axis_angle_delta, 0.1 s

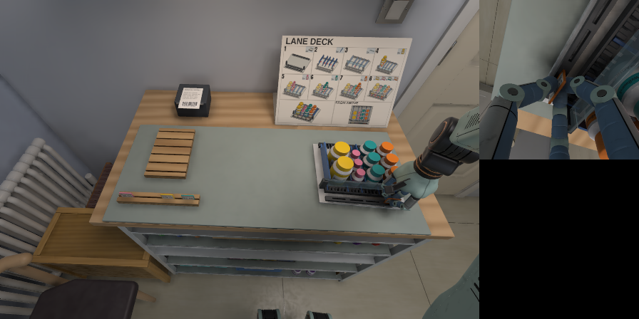R 366 -204 908, -1 -1 -100, 100 -7 -1, 1, tips 0 -10 147, 7 5 147, -6 5 147. Base. Head 3 54. Camera 46 214 1512, 59 3 -81, 5 -100 0

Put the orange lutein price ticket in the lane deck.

position: 0.0 0.0 -0.1; gripper: 0.0; thumb: 0.0 -0.1 0.0; index: 0.1 0.0 0.0; middle: -0.1 0.0 0.0
